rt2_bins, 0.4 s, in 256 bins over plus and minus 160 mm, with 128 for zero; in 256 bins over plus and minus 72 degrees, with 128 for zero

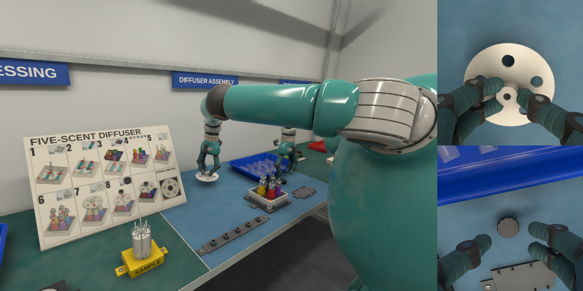R 410 -124 62, -1 -6 -100, -14 -99 6, 36, tips 0 -27 146, 12 26 147, -12 26 147. L 599 166 58, 7 2 -100, -95 -31 -7, 11, tips 0 14 145, 12 -14 146, -12 -14 146. Base. Camera -100 679 436, 75 -60 -28, -62 -79 5

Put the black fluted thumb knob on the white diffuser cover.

0 128 128 128 128 128 128 181 128 128 128 128 128 128 128 128 128 79 98 169 127 128 125 255 128 125 126 128 131 126 128 130 127 128 128 128
